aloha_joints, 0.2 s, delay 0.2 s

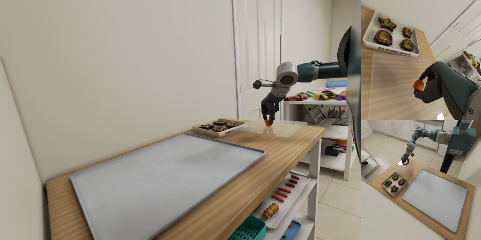R joints 106 115 -107 127 50 -75 66, 336 -501 936, 1 1 -100, 66 -75 0, 14, tips 15 27 124, 15 68 125, 6 44 68, -10 40 60, -21 40 54. Torso joints 662. Base. Camera 128 314 1147, 65 -73 -21, -75 -65 -12
[1.853, 2.014, -1.864, 2.223, 0.874, -1.313, 1.146, 0.15, 0.015, 0.027, 0.124, 0.015, 0.068, 0.125, 0.006, 0.044, 0.068, -0.010, 0.040, 0.060, -0.021, 0.040, 0.054, 0.662, 0.000, 0.000, 0.000]

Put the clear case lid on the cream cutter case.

[1.854, 1.913, -1.801, 2.163, 0.924, -1.379, 1.158, 0.00, 0.016, 0.037, 0.121, 0.017, 0.057, 0.123, 0.007, 0.044, 0.063, -0.010, 0.041, 0.057, -0.021, 0.041, 0.052, 0.662, 0.000, 0.000, 0.000]
